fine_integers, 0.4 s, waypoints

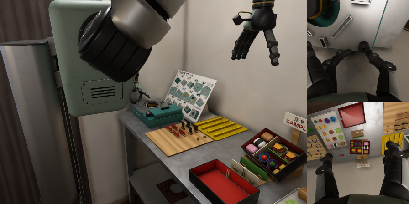R 548 -102 1335, 0 0 -100, 0 100 0, 126, tips 0 -75 145, 23 74 147, 0 74 147, -23 74 147. L 338 731 941, 5 17 -99, -99 -12 -7, 35, tips 0 29 146, 23 -103 129, 0 -24 146, -23 -101 130. Base. Camera 8 -621 1432, 31 89 -34, 94 -34 -3
54809,-10206,133457,4,-31409,38,12610,0,-7532,14508,2303,7367,14672,0,7367,14672,-2303,7367,14672,33845,73096,94117,-22387,19717,1111,3497,0,2860,14561,2303,-10305,12865,0,-2407,14647,-2303,-10145,13027,0,0,0

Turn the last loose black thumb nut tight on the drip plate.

54922,-10191,133409,6,-31394,52,12610,0,-7528,14510,2303,7360,14675,0,7360,14675,-2303,7360,14675,32146,71444,94144,-22347,19715,1103,3144,0,2455,14454,2303,-10302,12869,0,-2479,14652,-2303,-10278,12888,20,35,0
